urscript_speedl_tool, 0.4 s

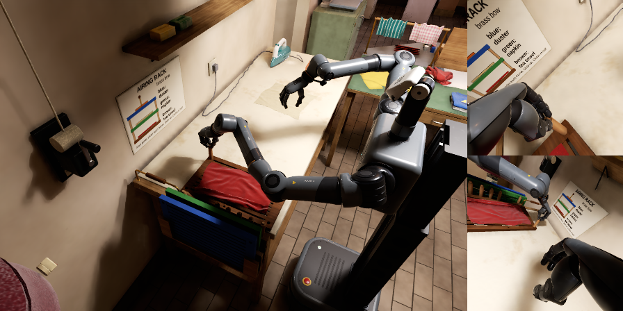R 284 804 1205, 0 100 0, -99 0 -12, 40, tips 17 19 124, 26 75 125, 6 75 125, -15 75 121. L -106 926 1047, -1 100 1, 78 2 -62, 3, tips 17 -38 122, 24 -56 124, 6 -59 124, -13 -42 57. Base. Camera 1885, 0 69 73, 100 0 0

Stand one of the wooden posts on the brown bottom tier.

speedl(in_tool([0.000, 0.000, 0.000, 0.00, 0.00, 0.00]), a=5) # right
rq_move(149) # right
set_thumb([0.000, 0.000, 0.000]) # right
set_index([0.000, 0.000, 0.000]) # right
set_middle([0.000, 0.000, 0.000]) # right
set_ring([0.000, 0.000, 0.000]) # right
speedl(in_tool([-0.001, 0.000, 0.023, 0.00, 0.00, 0.00]), a=5) # left
rq_move(255) # left
set_thumb([0.000, 0.000, 0.000]) # left
set_index([0.000, 0.000, 0.000]) # left
set_middle([0.000, 0.000, 0.000]) # left
set_ring([0.000, 0.000, 0.000]) # left
set_base([0.000, 0.000, 0.000])
